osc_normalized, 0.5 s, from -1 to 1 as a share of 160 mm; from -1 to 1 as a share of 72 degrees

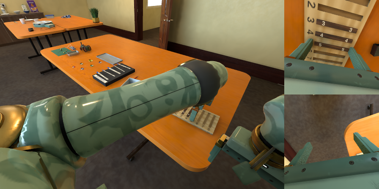R 438 -2 888, 0 -1 -100, 0 100 -1, 110. L 684 210 762, 0 0 -100, 98 18 0, 95. Camera 197 64 1225, 52 58 -63, 75 -66 0

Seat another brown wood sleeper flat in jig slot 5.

[0.000, -0.001, 0.000, 0.000, 0.000, 0.000, -1.00, -0.043, 0.183, 0.184, 0.000, 0.001, 0.062, -0.73]
